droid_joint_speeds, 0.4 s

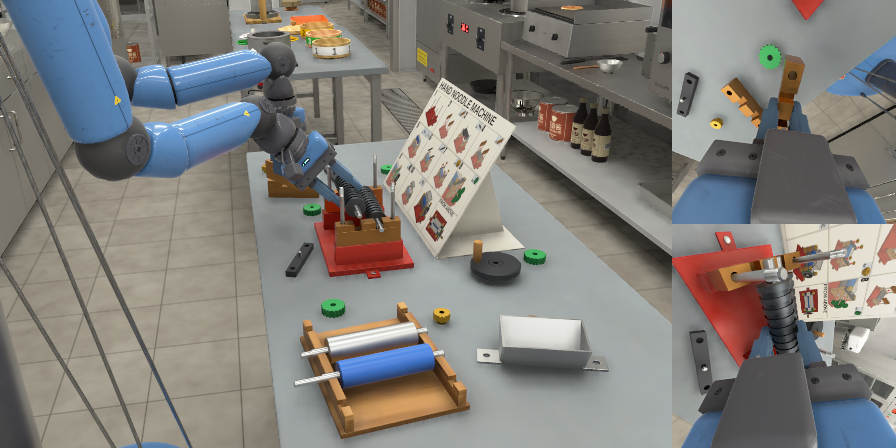R joints -37 8 81 -38 -62 -29, 553 -8 117, 69 -17 -71, 69 -17 71, 36. L joints 0 11 86 0 -97 -69, 502 213 104, 0 0 -100, -94 -35 0, 19. Torso joints 831. Base. Camera 103 -1089 600, 33 84 -42, 92 -38 -4

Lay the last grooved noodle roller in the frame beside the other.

[0.00, 0.02, -0.10, -0.03, 0.06, 0.06, 1.00, 0.00, 0.00, 0.01, 0.00, 0.00, 0.00, 1.00, 0.000, 0.000, 0.000, 0.000]
